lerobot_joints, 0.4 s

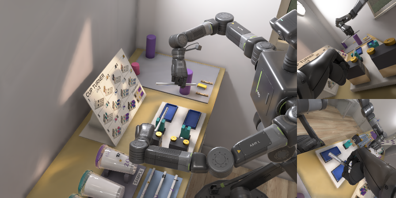R joints 89 73 -90 108 121 -69 -65, 370 -269 964, 0 0 -100, -6 100 0, 0, tips 19 36 106, 19 56 107, 6 45 63, -10 43 56, -22 42 51. L joints 68 18 -64 42 133 -83 -91, 536 36 917, -16 -52 -84, 18 82 -55, 0, tips 21 -44 80, 17 -51 125, 6 -43 75, -10 -40 67, -22 -39 60. Torso joints 301. Base. Camera 669 1136 2029, -8 -77 -63, -100 6 6
{"right_j1.pos": 88.6, "right_j2.pos": 72.9, "right_j3.pos": -90.0, "right_j4.pos": 108.4, "right_j5.pos": 121.0, "right_j6.pos": -69.3, "right_j7.pos": -65.0, "right_grip.pos": 0, "right_thumb_x.pos": 18.5, "right_thumb_y.pos": 36.3, "right_thumb_z.pos": 105.5, "right_index_x.pos": 18.6, "right_index_y.pos": 56.4, "right_index_z.pos": 107.3, "right_middle_x.pos": 6.3, "right_middle_y.pos": 44.6, "right_middle_z.pos": 62.8, "right_ring_x.pos": -10.3, "right_ring_y.pos": 43.1, "right_ring_z.pos": 56.1, "right_little_x.pos": -21.9, "right_little_y.pos": 41.6, "right_little_z.pos": 51.3, "left_j1.pos": 68.1, "left_j2.pos": 18.1, "left_j3.pos": -64.3, "left_j4.pos": 42.1, "left_j5.pos": 132.5, "left_j6.pos": -82.7, "left_j7.pos": -90.9, "left_grip.pos": 0, "left_thumb_x.pos": 21.0, "left_thumb_y.pos": -44.2, "left_thumb_z.pos": 80.4, "left_index_x.pos": 16.9, "left_index_y.pos": -50.9, "left_index_z.pos": 125.4, "left_middle_x.pos": 5.9, "left_middle_y.pos": -43.4, "left_middle_z.pos": 74.6, "left_ring_x.pos": -9.7, "left_ring_y.pos": -40.3, "left_ring_z.pos": 66.5, "left_little_x.pos": -22.4, "left_little_y.pos": -38.7, "left_little_z.pos": 60.1, "t1.pos": 300.9, "forward.pos": 0.0, "left.pos": 0.0, "turn_left.pos": 0.0}

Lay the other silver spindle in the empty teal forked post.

{"right_j1.pos": 88.3, "right_j2.pos": 62.9, "right_j3.pos": -90.2, "right_j4.pos": 107.3, "right_j5.pos": 122.5, "right_j6.pos": -74.9, "right_j7.pos": -73.7, "right_grip.pos": 0, "right_thumb_x.pos": 21.3, "right_thumb_y.pos": 54.6, "right_thumb_z.pos": 96.2, "right_index_x.pos": 23.9, "right_index_y.pos": 36.8, "right_index_z.pos": 91.4, "right_middle_x.pos": 6.3, "right_middle_y.pos": 44.6, "right_middle_z.pos": 62.7, "right_ring_x.pos": -10.7, "right_ring_y.pos": 42.6, "right_ring_z.pos": 55.6, "right_little_x.pos": -21.2, "right_little_y.pos": 40.8, "right_little_z.pos": 52.1, "left_j1.pos": 67.4, "left_j2.pos": 17.5, "left_j3.pos": -64.8, "left_j4.pos": 41.3, "left_j5.pos": 131.8, "left_j6.pos": -82.3, "left_j7.pos": -91.6, "left_grip.pos": 0, "left_thumb_x.pos": 21.1, "left_thumb_y.pos": -44.4, "left_thumb_z.pos": 79.9, "left_index_x.pos": 15.9, "left_index_y.pos": -51.9, "left_index_z.pos": 125.4, "left_middle_x.pos": 6.2, "left_middle_y.pos": -43.4, "left_middle_z.pos": 75.4, "left_ring_x.pos": -9.6, "left_ring_y.pos": -40.1, "left_ring_z.pos": 67.1, "left_little_x.pos": -22.8, "left_little_y.pos": -38.6, "left_little_z.pos": 60.8, "t1.pos": 300.4, "forward.pos": 0.0, "left.pos": 0.0, "turn_left.pos": 0.0}
